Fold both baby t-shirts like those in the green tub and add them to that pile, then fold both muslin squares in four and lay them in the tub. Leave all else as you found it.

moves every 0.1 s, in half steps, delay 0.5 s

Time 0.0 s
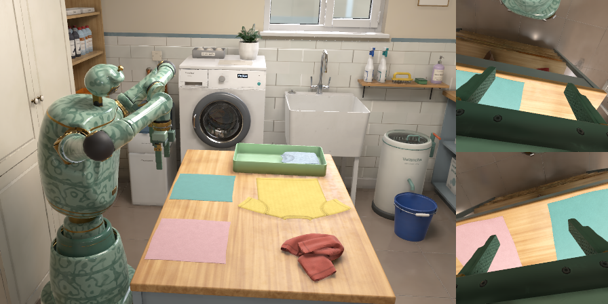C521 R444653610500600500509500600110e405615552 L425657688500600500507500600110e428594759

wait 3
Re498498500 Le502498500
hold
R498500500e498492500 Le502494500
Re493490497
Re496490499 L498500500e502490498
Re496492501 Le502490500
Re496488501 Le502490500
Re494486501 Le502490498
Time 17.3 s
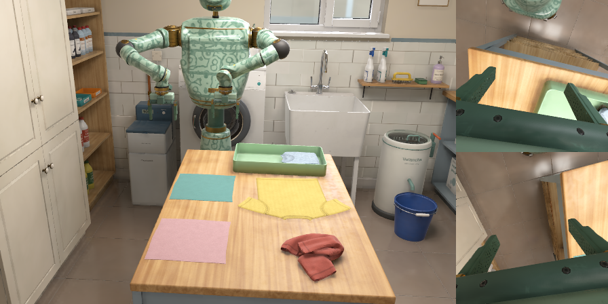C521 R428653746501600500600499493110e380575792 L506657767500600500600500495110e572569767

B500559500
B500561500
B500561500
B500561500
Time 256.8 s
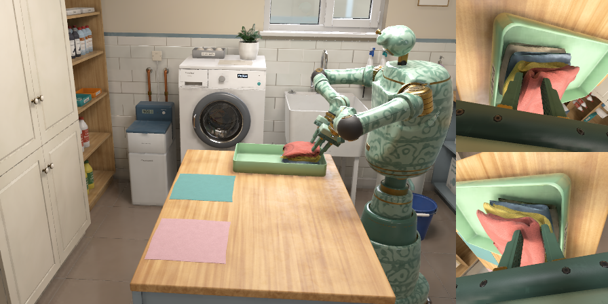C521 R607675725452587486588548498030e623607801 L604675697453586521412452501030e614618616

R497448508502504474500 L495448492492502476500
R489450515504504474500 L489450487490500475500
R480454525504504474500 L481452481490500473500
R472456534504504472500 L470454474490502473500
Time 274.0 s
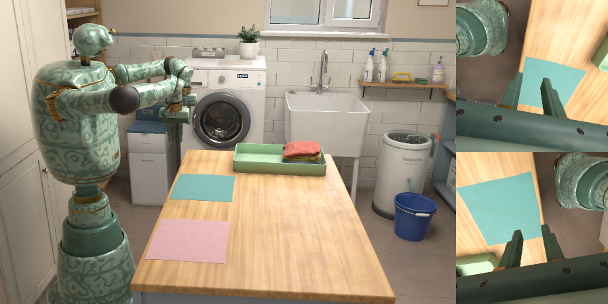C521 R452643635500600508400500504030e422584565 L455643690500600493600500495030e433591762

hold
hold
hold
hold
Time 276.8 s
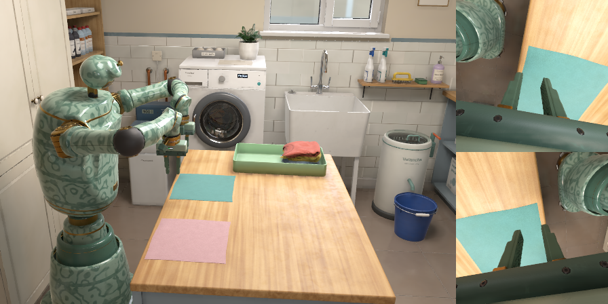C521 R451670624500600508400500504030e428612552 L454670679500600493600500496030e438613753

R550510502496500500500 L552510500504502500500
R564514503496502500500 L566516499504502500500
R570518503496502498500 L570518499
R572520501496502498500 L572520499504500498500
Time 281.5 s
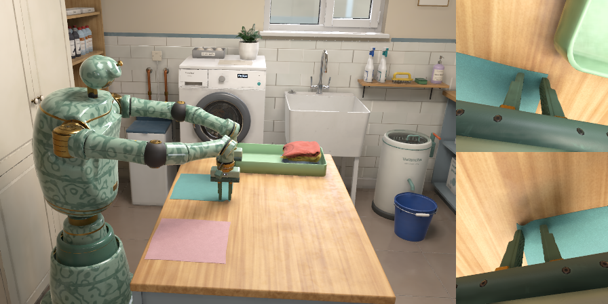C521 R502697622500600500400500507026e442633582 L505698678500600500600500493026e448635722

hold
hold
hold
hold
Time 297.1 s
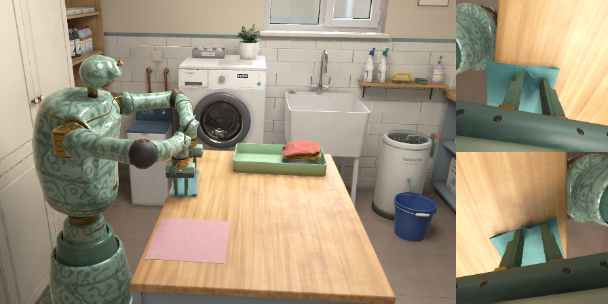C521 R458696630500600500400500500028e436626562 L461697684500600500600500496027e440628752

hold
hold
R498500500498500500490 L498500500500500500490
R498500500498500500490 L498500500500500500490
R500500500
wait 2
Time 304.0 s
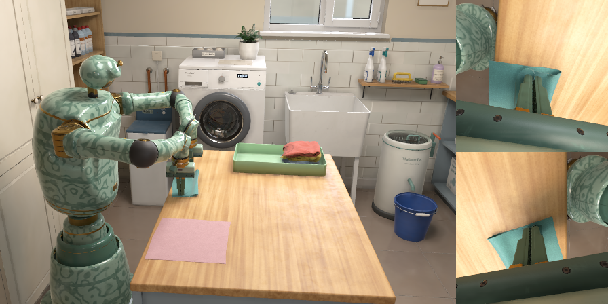C521 R458695629499600500400499499002e436624563 L462695684500600500600500496003e440626752

R534454496500506498500 L522462499502502500500
R538460494500506498500 L524468499502504500500
R540468494 L526474497
R542478496498504500500 L530482497500502500500
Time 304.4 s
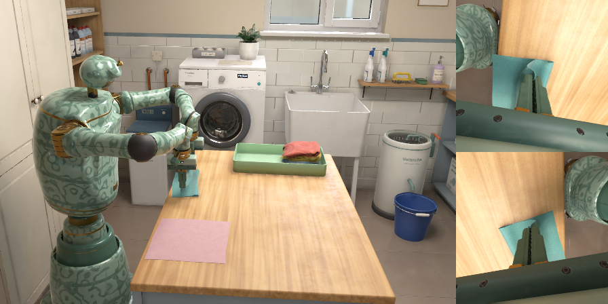C521 R461685629499600500400499501002e435618563 L464686684500600500600500496003e440620752

R542490496 L534490498
R544502494500502498500 L538498498
R546510494 L544504496
R550516492 L548508494
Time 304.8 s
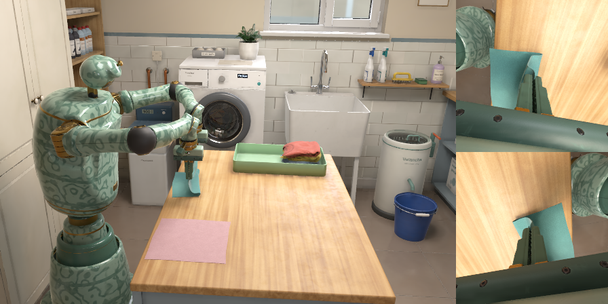C521 R469676628500600500400500505002e435613565 L469679684500600500600500494003e441617749

R550520492 L550510494
R546522494 L548512494500500498500
R540522494 L544516494
R538524494 L542520496
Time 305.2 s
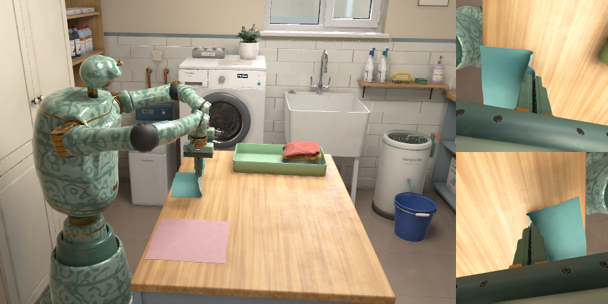C521 R478674627500600500400500507002e437615569 L477677683499600500600501493003e443618745

R536528494 L540526496
R534530494 L540532496
R534532494 L540534494
R534532496 L540532494
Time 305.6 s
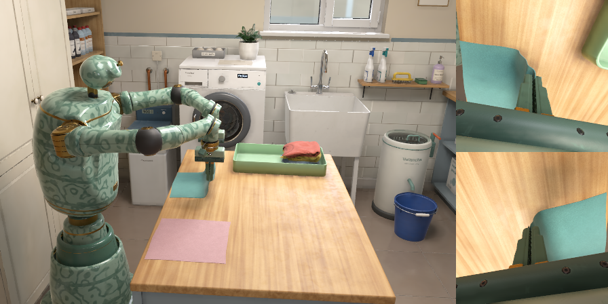C521 R489679625499600500400499507002e440620574 L488680682499600500600501493003e445621738

R534530496 L538532496
R534530496 L540532496
R534530496 L538530494
R530526495 L530524495500500498500
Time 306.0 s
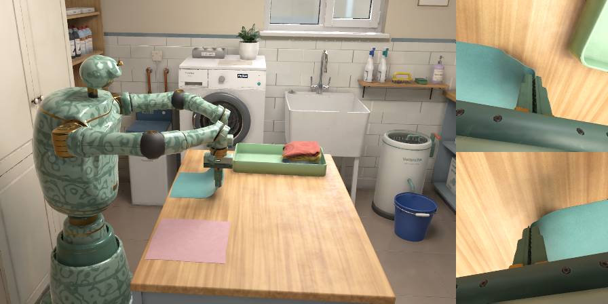C521 R497685624499600500400499507002e442625579 L497686681499600500600501493003e447626731

R520518497 L522518497
R508508500
L502502500
hold
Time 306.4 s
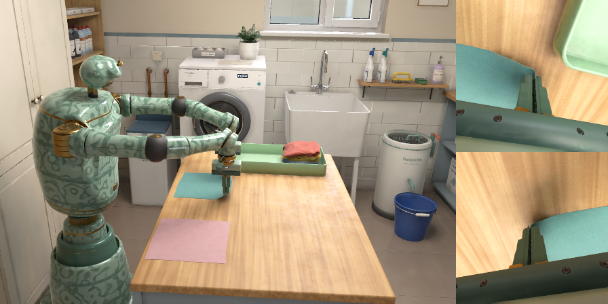C521 R504692623499600500400499507002e443631588 L506693680499600500600501493003e448632721

hold
R502496500500500500528 L504496500500500500527
R506494500 L508494500
R506492500 L510492498
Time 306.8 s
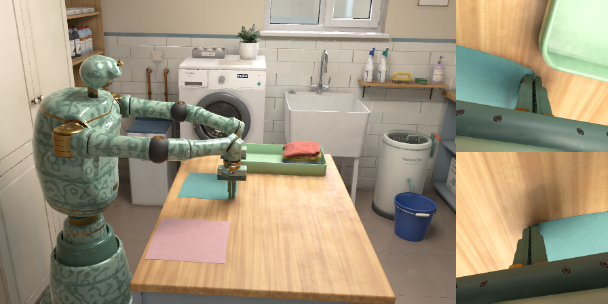C521 R508696623500600500400500507002e443633592 L510696679500600500600500493003e448634716

R504494500 L508494500
R502496500 L504496500
R500498500
hold
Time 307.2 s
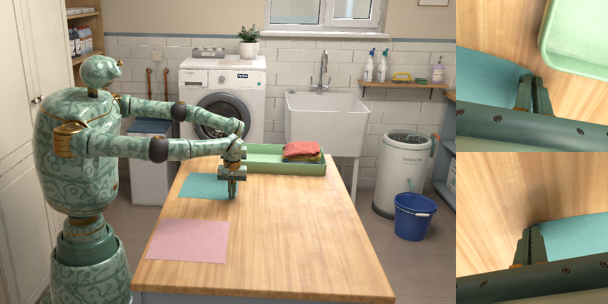C521 R509695623500600500400500507028e443633593 L511696679500600500600500493030e448634714

hold
R494482500 L496482500
R488468503 L490468502
R474460507 L478460505
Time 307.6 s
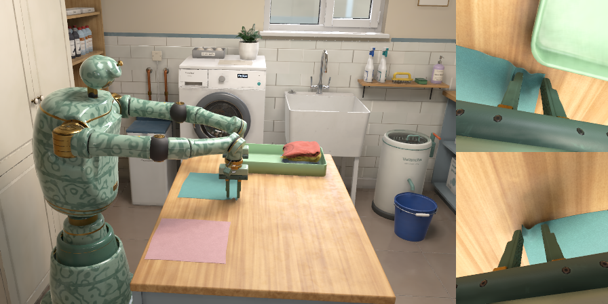C521 R510695622500600500400500507030e443633595 L512695679500600500600500493030e448633712

R458462512e496466450 L466460508
R445468512 L452468510e495472568
R435482513 L442482511e491476568
R431496513 L440496511
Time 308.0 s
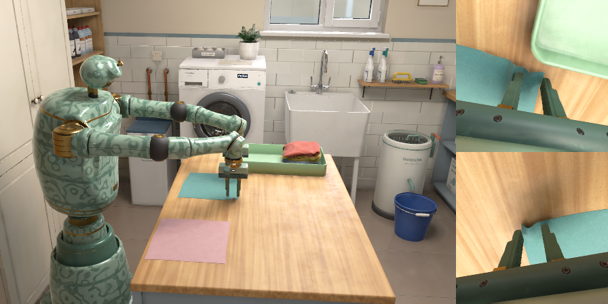C521 R509691623500600499400500507030e443631592 L511692679500600500600500493030e449632715

R432506511 L446506508
R446512506 L456512506
R462512506 L468514503
R480508503 L482510503
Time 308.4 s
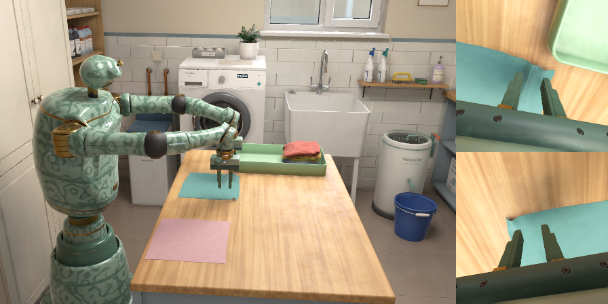C521 R498685626501600499400501507030e442624580 L502685681501600500600499493030e448626729

hold
R498500500
hold
hold
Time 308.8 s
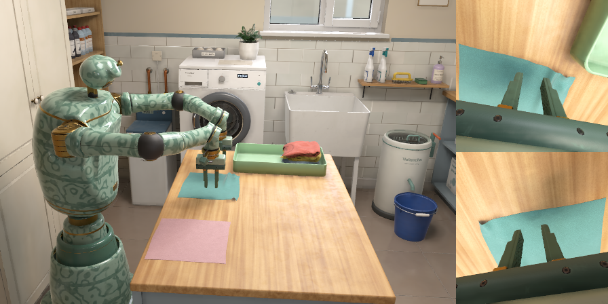C521 R486687628501600500400501507030e440623573 L492688682500600500600500493030e446626737

hold
R498504500 L496504500
R496510498 L494510500
R494516498 L494516500
R494520498 L492520500
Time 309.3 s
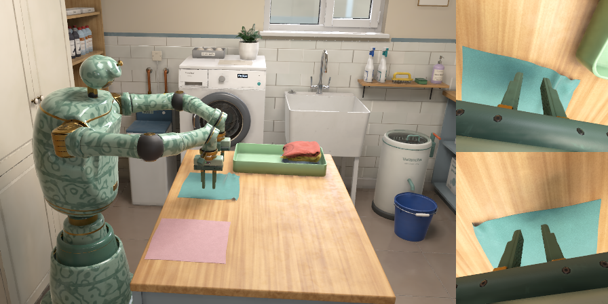C521 R486687628500600500400500507030e440623573 L492688683500600500600500493030e446626738

R496522498 L492522500
R496522498 L494522500
R496522498 L498522500
R498520498 L498522500
R500516500 L498518500
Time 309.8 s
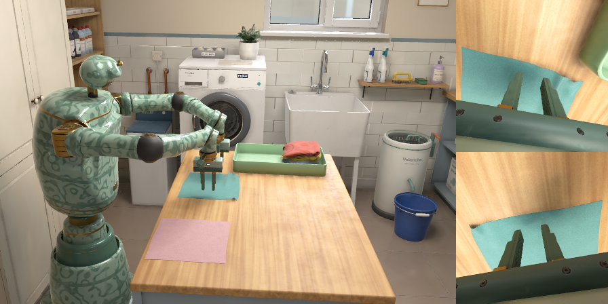C521 R485690627500600500400500507030e440626572 L491691683500600500600500493030e446628738

R498512500 L498510500
R498506500 L498504500
hold
L500504500
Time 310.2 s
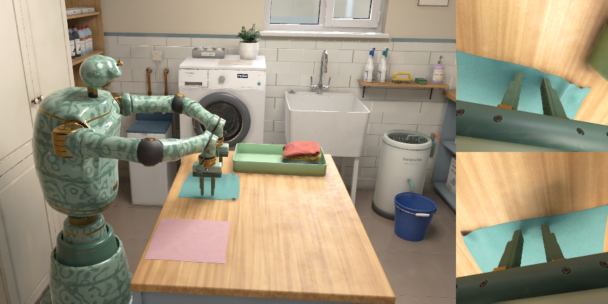C521 R484696627500600500400500507030e440629572 L490697683500600500600500493030e445631738

hold
hold
R500506500500500500492 L500504500500500500492
hold
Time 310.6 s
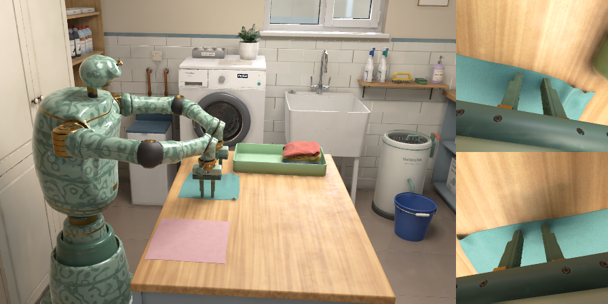C521 R484697627500600500400500507030e440629572 L490698683500600500600500493030e445632738

hold
hold
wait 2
R498506500500500500490 L500504500500500500490
hold
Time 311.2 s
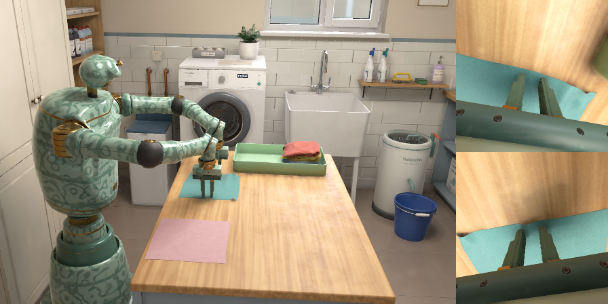C521 R484697627500600500400500506022e440629572 L490698683500600500600500493022e445632738

hold
hold
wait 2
R500506500500500502494 L500504500500500500494
R500506500500500502494 L500504500500500500494
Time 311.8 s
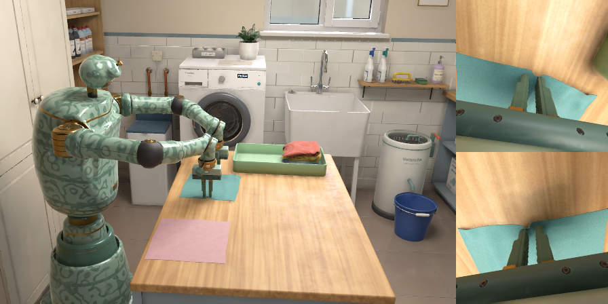C521 R484697627500600500400500506013e440629572 L490698683500600500600500493013e445632738

R500506498500500500495 L500504502500500500495
hold
hold
L500504502
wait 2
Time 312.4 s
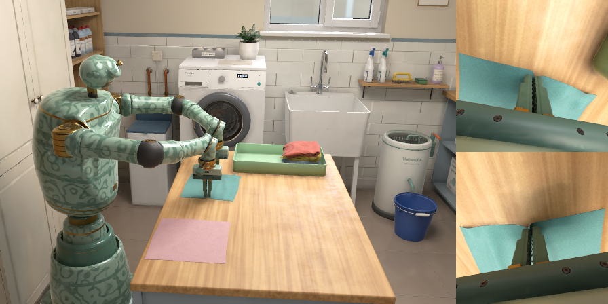C521 R484697627500600500400500506001e440629572 L490698682500600500600500493002e445632738

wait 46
R500494498 L500494502
R500482498 L500480502
R502464498 L500462502
R502452498 L500450502
R504448500 L502448502
R508450500 L504450500
R510450500 L508450500
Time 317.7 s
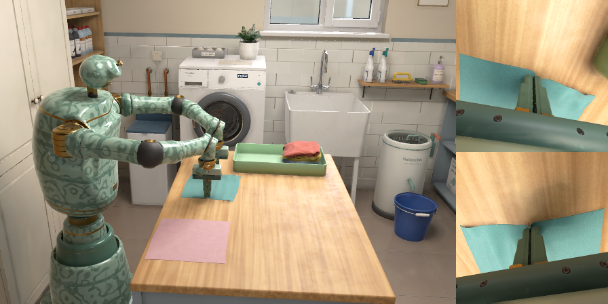C521 R484696627500600500400500506001e440628572 L490697682500600500600500493002e445631739

R510450498 L508450502
R510450498 L508450500
R512450497 L510450500
R512450499 L510450500
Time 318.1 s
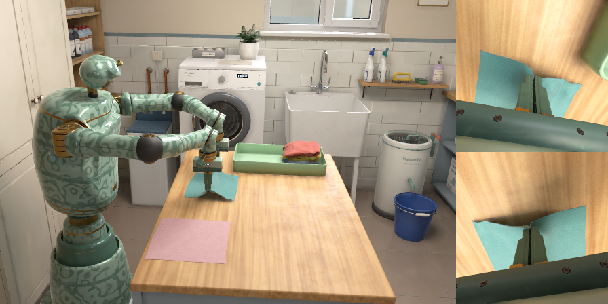C521 R485686627500600500400500506001e439622572 L491686683500600500600500493002e445625739

R512452499 L510452500
R510460498 L508460502
R508472498 L504472500
R504486500 L502486500
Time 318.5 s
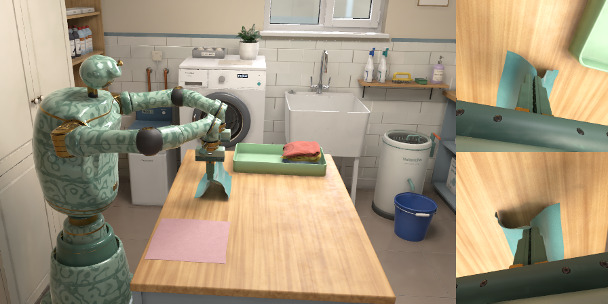C521 R488673627500600500400500506001e439616574 L493674682500600500600500493002e445619737

R500496500
hold
hold
hold
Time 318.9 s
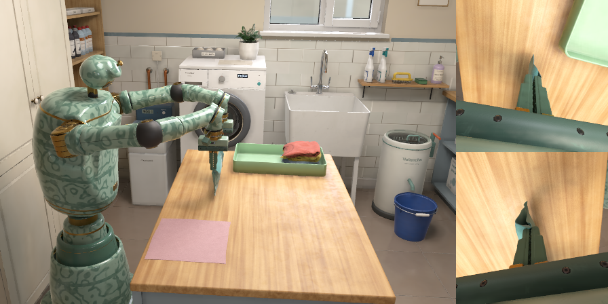C521 R490666626500600500400500506001e439612576 L495666682500600500600500493002e445614735

hold
hold
hold
hold
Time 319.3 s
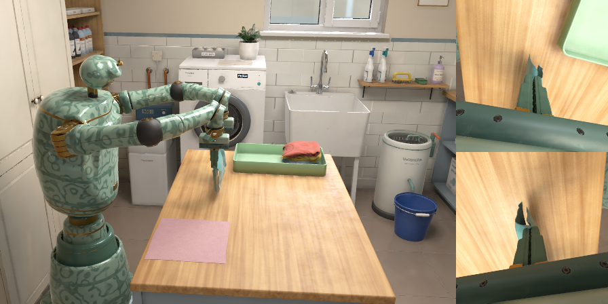C521 R491664627500600500400500506001e439612576 L495665682500600500600500493002e445614734

hold
hold
hold
hold
